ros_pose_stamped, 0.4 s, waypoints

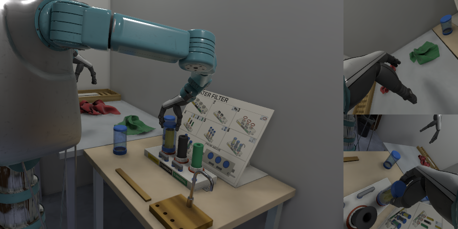R 486 -239 142, 0 -1 -100, -1 100 -1, 47, tips 15 15 125, 22 77 125, 4 77 125. L 459 237 246, 0 0 -100, -100 0 0, 96, tips 15 12 123, 21 -106 124, 4 -106 125. Base. Camera -364 -775 480, 81 51 -28, 55 -83 7
right_pose: {position: {x: 0.4862, y: -0.2389, z: 0.1419}, orientation: {x: 0.007, y: -1.000, z: 0.005, w: 0.001}}
right_gripper: {position: 0.0466}
right_thumb: {thumb_x: 0.0149, thumb_y: 0.0154, thumb_z: 0.1245}
right_index: {index_x: 0.0219, index_y: 0.0768, index_z: 0.1254}
right_middle: {middle_x: 0.0041, middle_y: 0.0770, middle_z: 0.1254}
left_pose: {position: {x: 0.4589, y: 0.2369, z: 0.2464}, orientation: {x: 0.707, y: -0.707, z: 0.000, w: 0.001}}
left_gripper: {position: 0.0960}
left_thumb: {thumb_x: 0.0152, thumb_y: 0.0120, thumb_z: 0.1231}
left_index: {index_x: 0.0212, index_y: -0.1057, index_z: 0.1242}
left_middle: {middle_x: 0.0041, middle_y: -0.1062, middle_z: 0.1253}
base: {forward: 0.0000, left: 0.0000, turn_left: 0.000}

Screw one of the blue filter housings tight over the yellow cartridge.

right_pose: {position: {x: 0.4867, y: -0.2376, z: 0.1417}, orientation: {x: -0.278, y: -0.961, z: 0.002, w: -0.001}}
right_gripper: {position: 0.0320}
right_thumb: {thumb_x: 0.0194, thumb_y: 0.0555, thumb_z: 0.1115}
right_index: {index_x: 0.0203, index_y: 0.0499, index_z: 0.1184}
right_middle: {middle_x: 0.0048, middle_y: 0.0613, middle_z: 0.1213}
left_pose: {position: {x: 0.4590, y: 0.2371, z: 0.2464}, orientation: {x: 0.707, y: -0.707, z: 0.001, w: 0.000}}
base: {forward: 0.0000, left: 0.0001, turn_left: 0.000}
